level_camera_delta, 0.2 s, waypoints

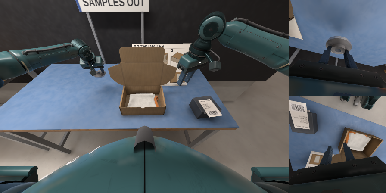R 177 283 344, -8 100 4, -87 -5 -49, 34. L -301 366 543, -8 88 46, -99 -1 -15, 41. Base. Head 0 49. Camera 528, 0 75 66, 100 0 0

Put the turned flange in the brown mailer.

R491488538505469503500 L503473447498502499481 B500500500
